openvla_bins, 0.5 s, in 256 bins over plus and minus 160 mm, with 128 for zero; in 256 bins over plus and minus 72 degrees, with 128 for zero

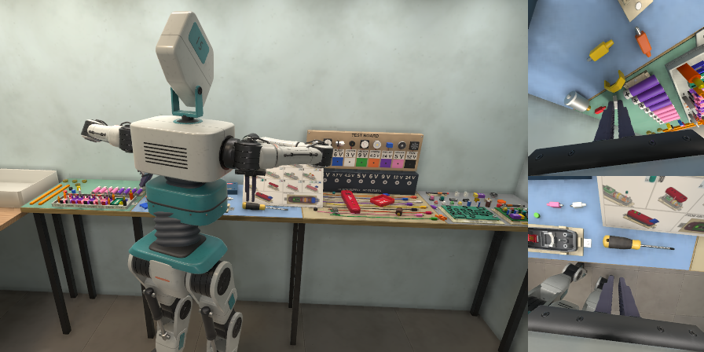R -60 99 1465, -2 93 35, 99 6 -9, 12. L -644 45 1767, -53 61 59, -55 28 -78, 8. Base. Camera 712, 2 -93 -35

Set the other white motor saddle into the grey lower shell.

128 128 128 128 128 128 25 128 120 125 128 128 128 11 128 128 128
